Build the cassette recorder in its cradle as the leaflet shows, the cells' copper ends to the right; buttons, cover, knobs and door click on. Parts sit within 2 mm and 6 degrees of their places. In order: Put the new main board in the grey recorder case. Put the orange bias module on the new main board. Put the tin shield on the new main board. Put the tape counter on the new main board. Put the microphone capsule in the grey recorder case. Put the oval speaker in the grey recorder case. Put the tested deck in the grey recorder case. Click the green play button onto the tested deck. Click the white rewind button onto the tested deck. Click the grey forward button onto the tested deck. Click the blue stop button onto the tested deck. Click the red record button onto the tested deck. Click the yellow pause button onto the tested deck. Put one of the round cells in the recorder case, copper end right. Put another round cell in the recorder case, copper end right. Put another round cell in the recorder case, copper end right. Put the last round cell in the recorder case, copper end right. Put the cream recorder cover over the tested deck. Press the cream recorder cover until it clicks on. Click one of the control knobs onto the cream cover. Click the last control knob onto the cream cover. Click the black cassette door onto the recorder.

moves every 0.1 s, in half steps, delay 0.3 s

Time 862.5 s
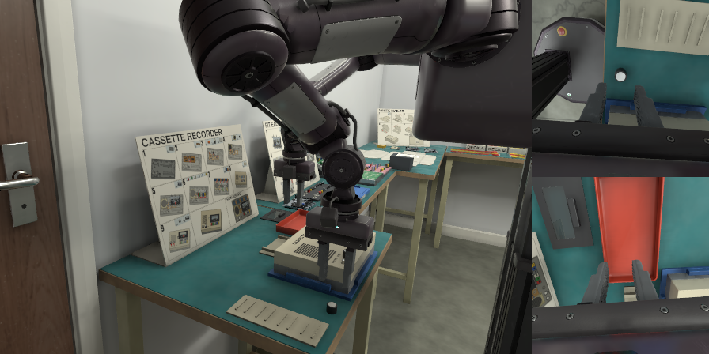C514 R517579504502600503589500455029e572467527 L531583395500600500412500548034e489485340

R490512539e497522501
R496508517e497520501
hold
hold
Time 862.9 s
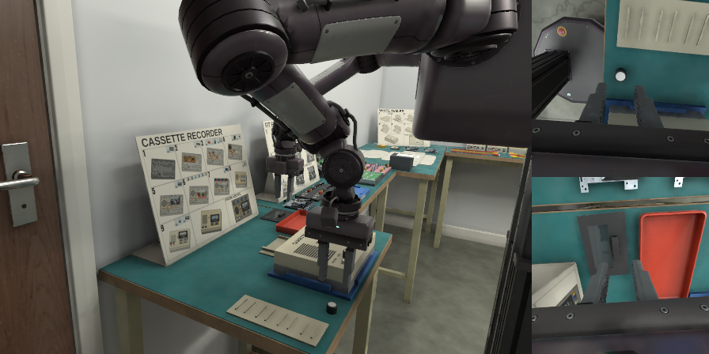C514 R512582520500600500589500455029e574470528 L531583395500600500412500548034e489484340

hold
R503498499
hold
L501500498
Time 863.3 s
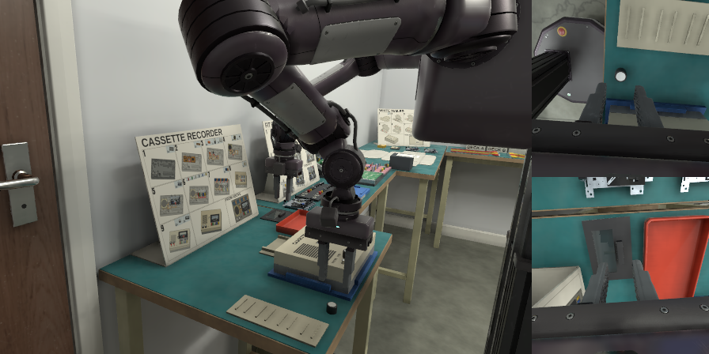C514 R512582520500600500589500455029e574471529 L531583395500600500412500548034e489485340

L499500497
hold
L501500498
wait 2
L503524499
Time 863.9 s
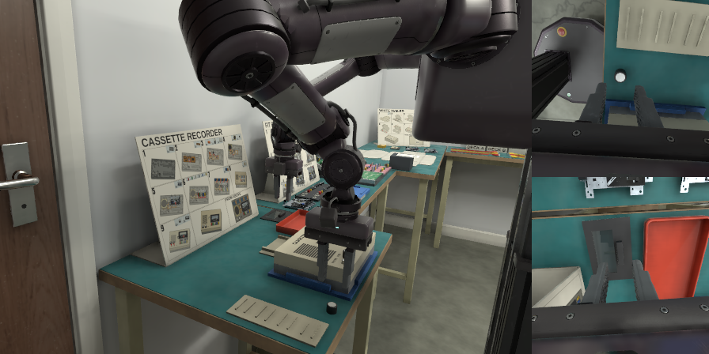C514 R512582520500600500589500455029e574471529 L531583394500600500412500548034e489485340

L501548498
L501552498
L503544499e503516507
L503534499e502510508
L501524498
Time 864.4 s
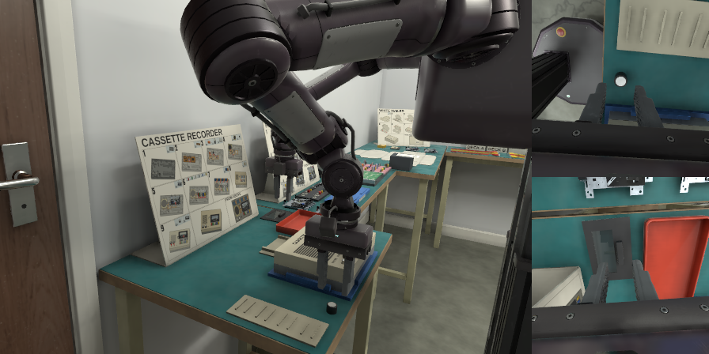C514 R512582520500600500589500455029e574471529 L531591394500600500412500548034e490489340

hold
L503502499
hold
hold
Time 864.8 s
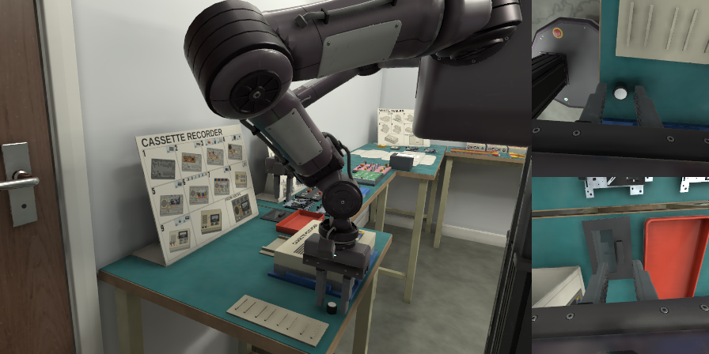C514 R512582520500600500589500455029e574470528 L531597394500600500412500548034e491491341

L500498500500500500466
hold
hold
hold
hold
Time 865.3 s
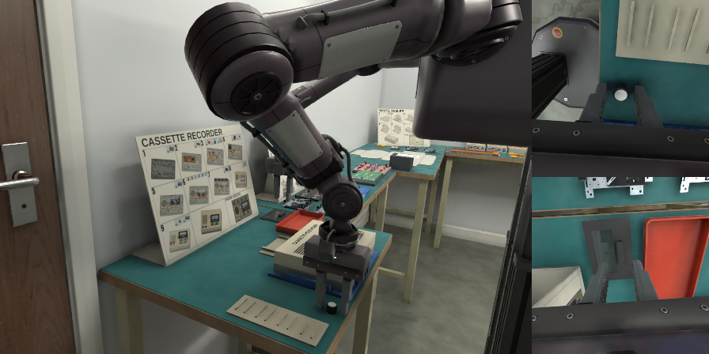C514 R512582520500600500589500455029e574470528 L531597394500600500412500548034e491491341

hold
L503496499
L503482499
L503462502
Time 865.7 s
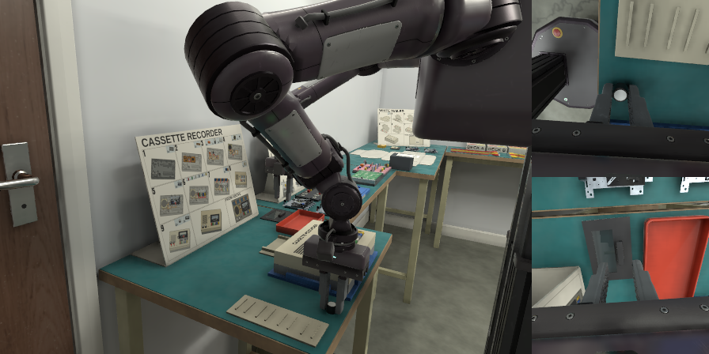C514 R512582520500600500589500455029e574470528 L530597394500600500412500548019e491491341

L509438516
L516422533
L523424555e473480588
L530436569e472470622
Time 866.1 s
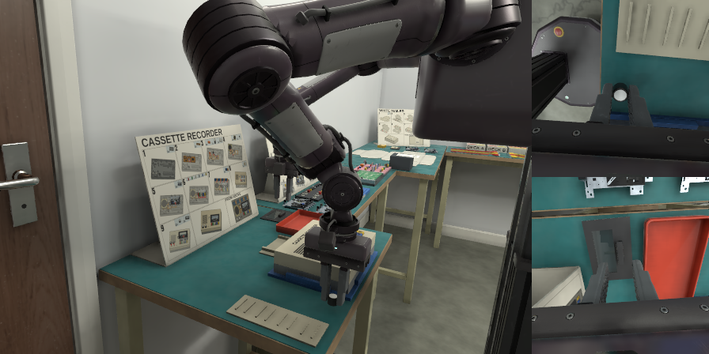C514 R512582520500600500589500455029e574470528 L532586397500600500412500548019e490488342

L531452568e480458625
L526472554e493454605
L517500529e499478558
L508518510
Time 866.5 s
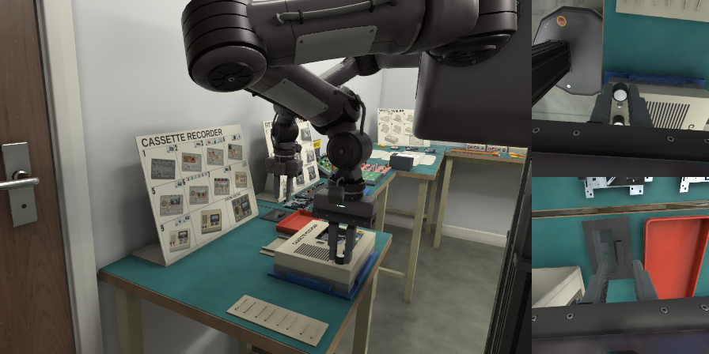C514 R512582521500600500589500455029e574470528 L537575409500600500412500548019e484481364

L503524499
L501518496
L499510497
hold
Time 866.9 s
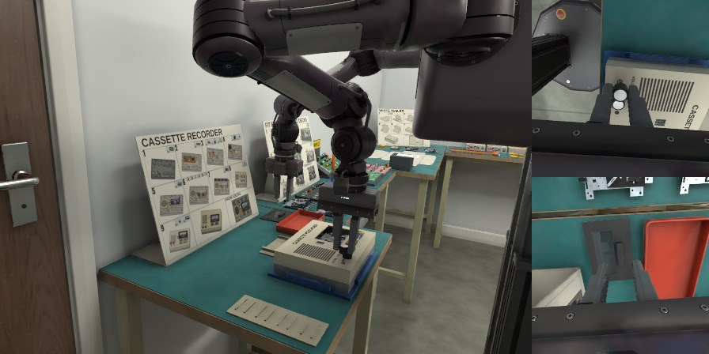C514 R513582521500600500589500455029e574470529 L539577413500600499412500548019e485480373

hold
hold
hold
hold
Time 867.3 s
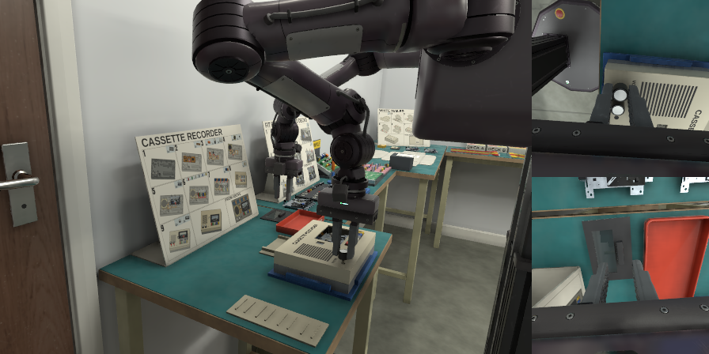C514 R512582521500600500589500455029e574470529 L539578413500600500412500548019e485481372

R501524498500500500495 L503502499
R501548498 L503504499
R501552498 L503508499
R501542498 L501510498
R501532498 L501510498
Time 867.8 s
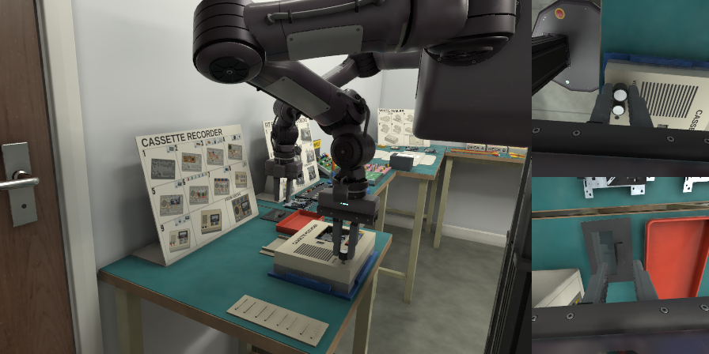C514 R513588521500600500589500455029e572474528 L539579413500600500412500548019e485482372

R501522498 L501508498
R502510497 L501508498
R503502499 L501508498
hold
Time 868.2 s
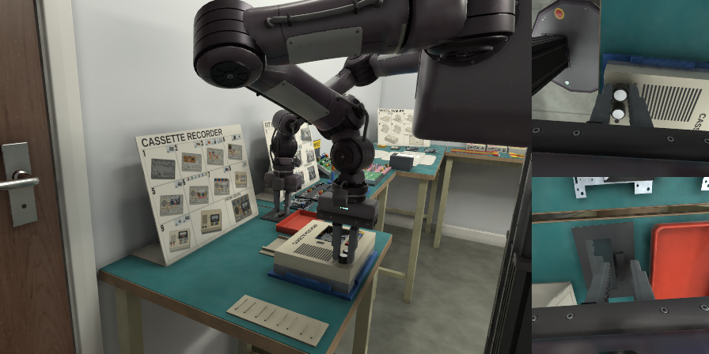C514 R512596520500600500589500455024e570479526 L539581413500600500413500548019e485483372

L501506498500500500500
L501504498
L501500498
hold
hold
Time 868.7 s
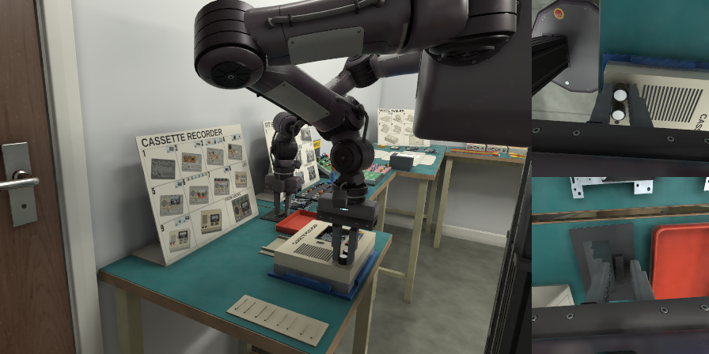C514 R512596521500600500589500455024e570479526 L539581413500600500413500549019e485483372

hold
hold
R501498496
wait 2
R501498498
hold
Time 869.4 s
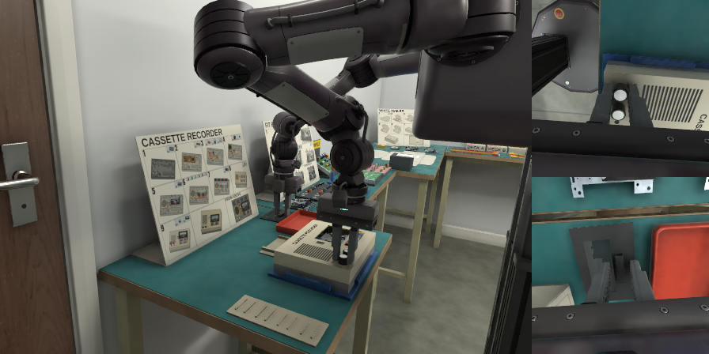C514 R512596520500600500589500455024e570479526 L539581413500600500413500549019e485483372

R501498498500498500476 L501500498500500500515
L501500498500500500510
hold
hold
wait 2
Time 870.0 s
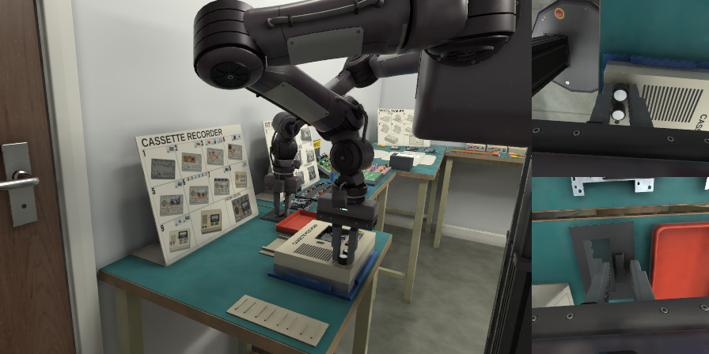C514 R512596520500600500589500455024e570479526 L539581413501600500413501549019e485483372

hold
hold
R501494498 L504496498
R502480497 L501480496
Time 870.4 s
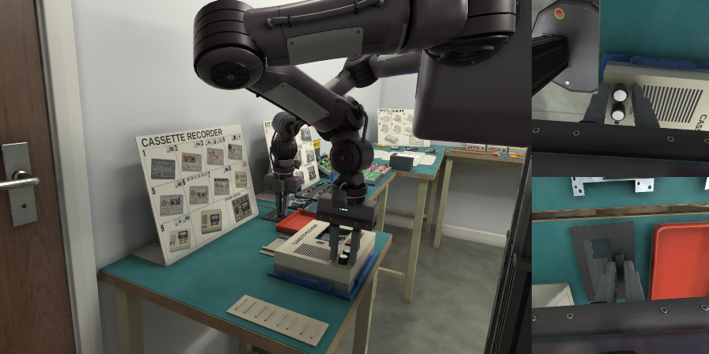C514 R512596520500600500589500455009e570479526 L539581413500600500413501549029e485483372

R503460495 L495466489
R510434482 L477466460
R518420464500502500500 L458474427e498458387
R530428431 L450482410502500501500
R541446405e511472505 L452490411
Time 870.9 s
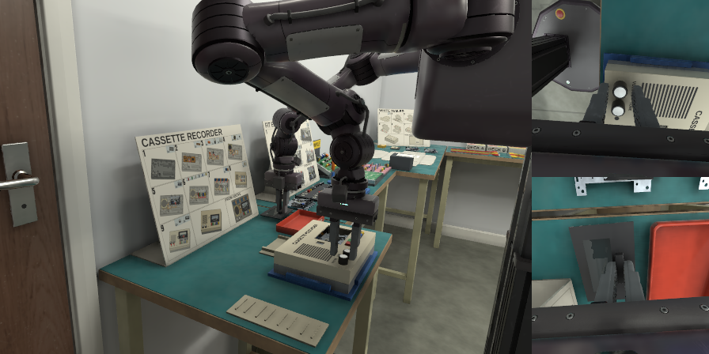C514 R513590520500600500589500455009e573474528 L538577412500600500413501549029e484479366

R549468393500502500500e502484501 L465500435e537498380
R553486391e492498494 L477506462e532512422
R552494393498502499500 L490506483e517510465
R552496393
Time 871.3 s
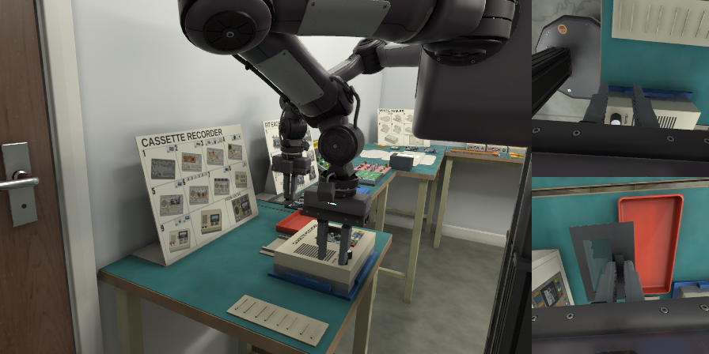C514 R520576503500600501589501454009e577467530 L527573394500600501413500549029e490474336

R553496391
R553494388500502500500
R551494392e446514463
R547496401e445514457
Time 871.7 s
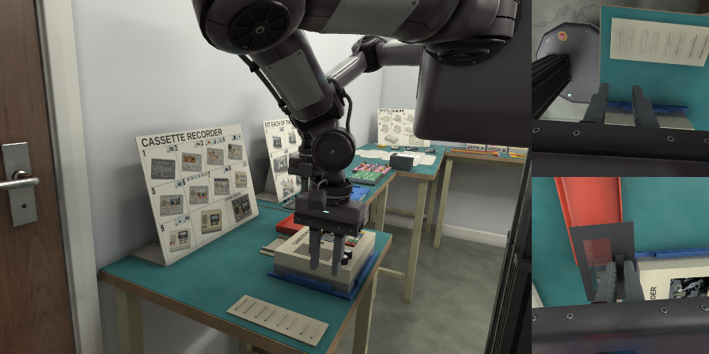C514 R531575480500600500588500453009e572470527 L525574390500600500413500549029e492475331

R538500420e455516464
R532506439e464516468
R522514462
R512520479
